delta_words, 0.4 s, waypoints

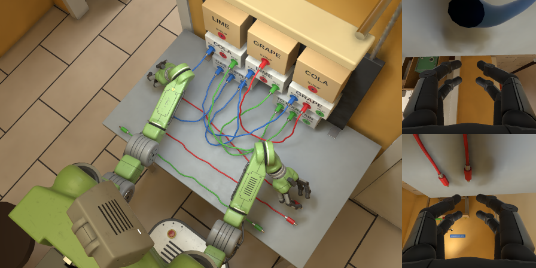R 225 1478 310, 52 72 -46, 66 0 75, 27, tips 19 -22 146, 18 21 147, -18 22 147, -18 -22 147. L -315 1476 852, -51 72 47, -68 0 -74, 28, tips 18 22 147, 18 -22 146, -18 -22 147, -18 22 147. Base. Camera 1571, -8 93 36, 100 9 0

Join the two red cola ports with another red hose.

R down 9 near 1 tipnear 1 tipright 1 close 2t500502500i500498500m500497500r500503500 L right 0 tipaway 0i500499500m500500500r500500500 B500500500
